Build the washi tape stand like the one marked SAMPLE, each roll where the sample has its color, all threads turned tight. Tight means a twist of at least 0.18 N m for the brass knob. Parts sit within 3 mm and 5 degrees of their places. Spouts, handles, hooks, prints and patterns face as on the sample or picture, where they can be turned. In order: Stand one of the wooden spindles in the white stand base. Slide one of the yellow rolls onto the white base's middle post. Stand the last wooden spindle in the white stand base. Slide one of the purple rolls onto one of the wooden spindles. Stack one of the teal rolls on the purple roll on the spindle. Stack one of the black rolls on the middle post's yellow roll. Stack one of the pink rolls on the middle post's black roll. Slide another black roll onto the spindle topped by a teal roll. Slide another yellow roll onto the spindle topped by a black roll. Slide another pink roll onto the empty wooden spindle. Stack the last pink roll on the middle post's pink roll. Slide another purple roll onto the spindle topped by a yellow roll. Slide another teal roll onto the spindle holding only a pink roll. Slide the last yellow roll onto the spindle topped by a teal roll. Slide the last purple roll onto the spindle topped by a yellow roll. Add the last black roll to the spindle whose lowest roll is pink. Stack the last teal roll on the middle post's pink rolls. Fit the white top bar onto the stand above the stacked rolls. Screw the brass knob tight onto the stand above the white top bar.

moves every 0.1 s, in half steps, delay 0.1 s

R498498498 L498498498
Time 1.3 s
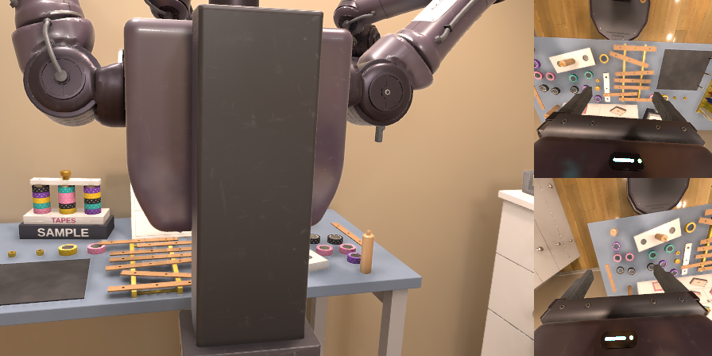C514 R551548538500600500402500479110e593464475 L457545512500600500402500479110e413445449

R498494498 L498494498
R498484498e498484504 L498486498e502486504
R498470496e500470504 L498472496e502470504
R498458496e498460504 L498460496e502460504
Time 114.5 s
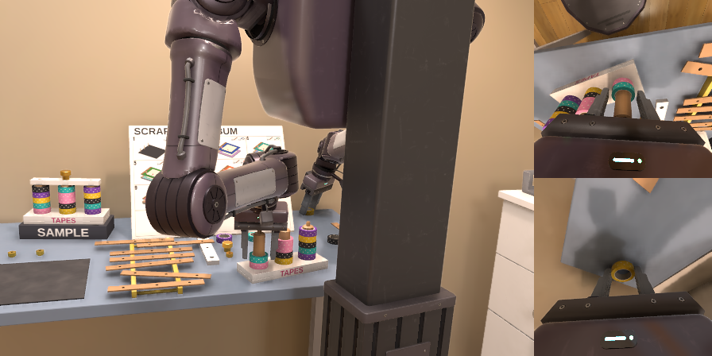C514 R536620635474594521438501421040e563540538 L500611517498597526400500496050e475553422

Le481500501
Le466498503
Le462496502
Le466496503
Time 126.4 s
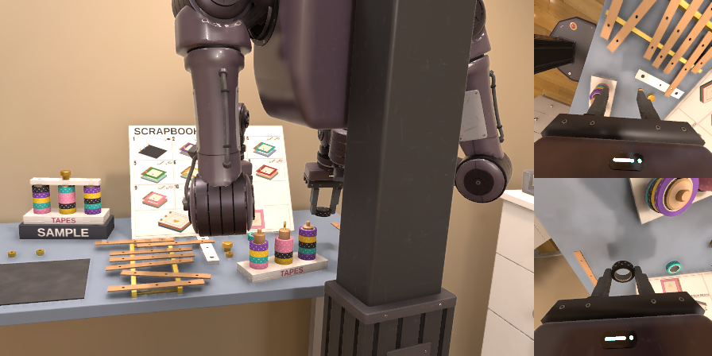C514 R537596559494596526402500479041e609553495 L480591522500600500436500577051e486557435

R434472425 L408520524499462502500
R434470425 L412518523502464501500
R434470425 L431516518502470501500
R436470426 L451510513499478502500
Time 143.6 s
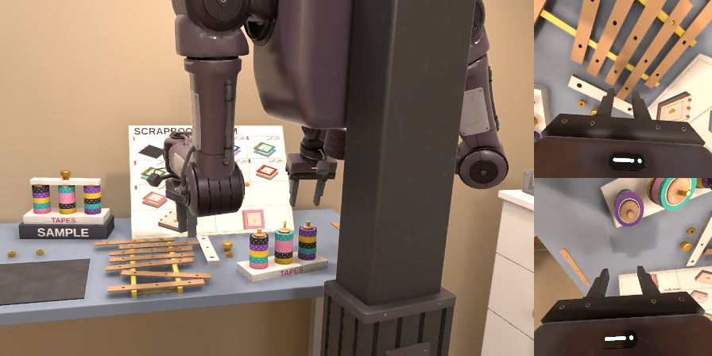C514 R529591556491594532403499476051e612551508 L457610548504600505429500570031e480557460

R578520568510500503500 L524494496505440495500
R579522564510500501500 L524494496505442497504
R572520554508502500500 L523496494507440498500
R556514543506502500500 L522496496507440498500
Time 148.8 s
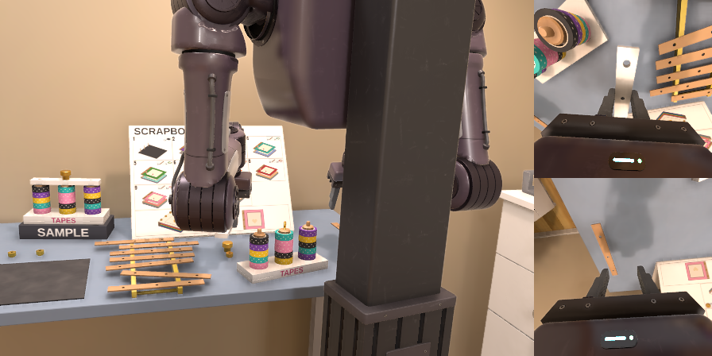C514 R554597577490591541403500476051e591554470 L482600539502598517401500513028e480558440

L566464467500558500500
L566464467500556500500e512498489
L566466465498556499500e513498491
L564470464498556499500e519498493
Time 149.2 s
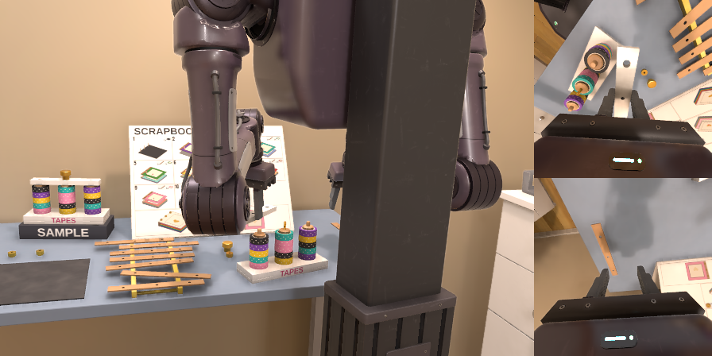C514 R554597577490591541403500476051e591554470 L497592532510598515416500555028e484557436

L561476468500552500500e523498494
L549490472500542500500e519498493
L535504481500530500500
L517510490500516500500
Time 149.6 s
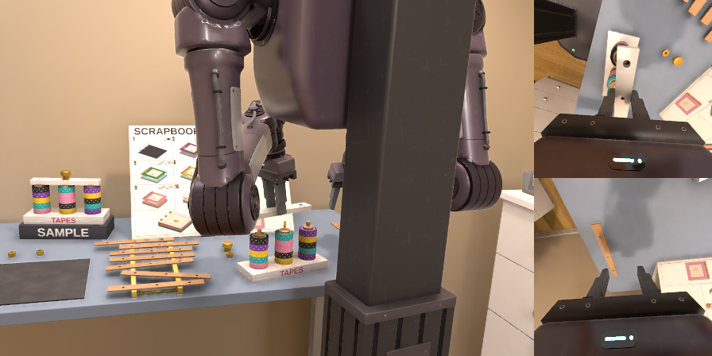C514 R554597577490591541403500476051e591554470 L510587525514599510444500583028e487557434

L505508495501506498500
L501506498
hold
hold
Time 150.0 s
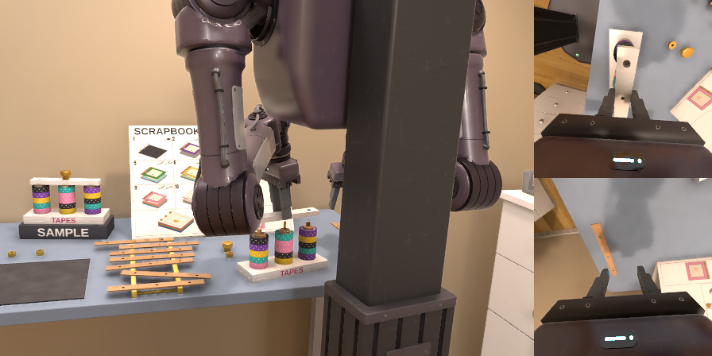C514 R554597577490591541403500476051e591554470 L513589524516598508451500587028e489556433

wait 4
L500504494
L499510489
L500514492
L499516496
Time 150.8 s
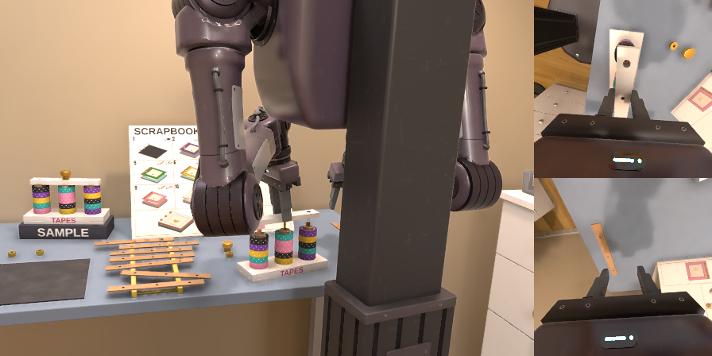C514 R554597577490591541403500476051e591554470 L513591523515598508450500587028e488556432

L501520498
L501526498
L501526498
L501524498
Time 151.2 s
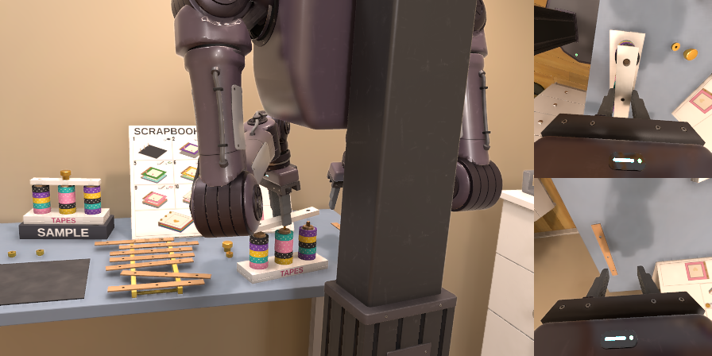C514 R554597577490591541403500476051e591554470 L513593523516598509450500587028e488556431

L501518498499500502505
L499512498499500502492
hold
L499512498498498501504
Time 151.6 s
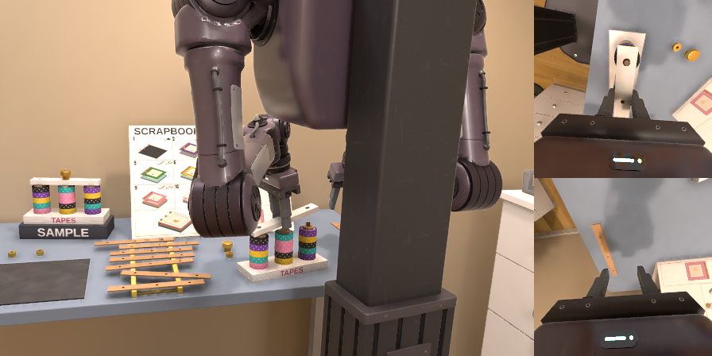C514 R554597577490591541403500476051e591554471 L513594523516598510451499587028e488556431

hold
hold
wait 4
L501502498
L501494498
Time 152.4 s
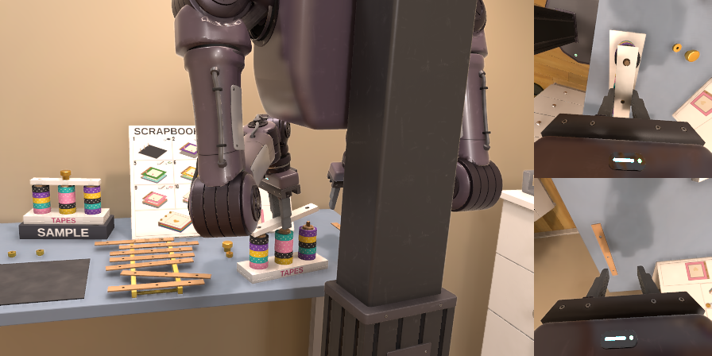C514 R554597577490591541403500476051e591554471 L513594523515598509450500587028e488556431

L501484498
L501476498
L501478496
L499484498
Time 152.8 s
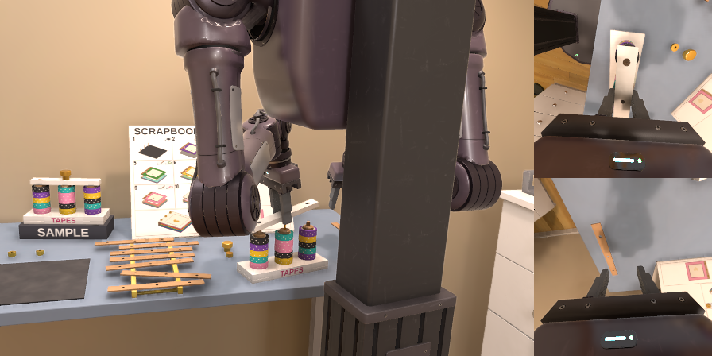C514 R554597577490591541403500476051e591554470 L513591523515599509450500586028e487556432

hold
L500496500
L501498498
hold
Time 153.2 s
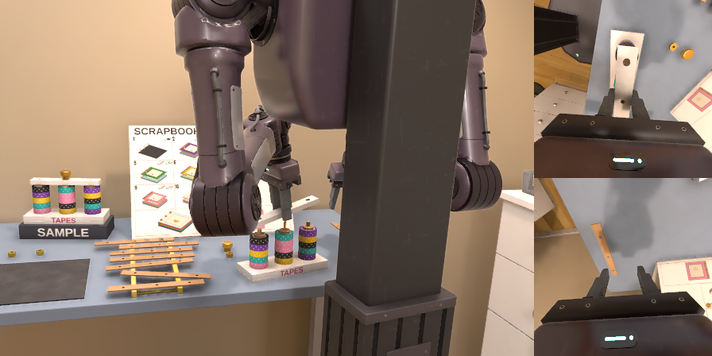C514 R554597577490591541403500476051e591554470 L513589523515599508450500586028e488556432

hold
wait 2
L501506498
L501512498500498500500
L501514498
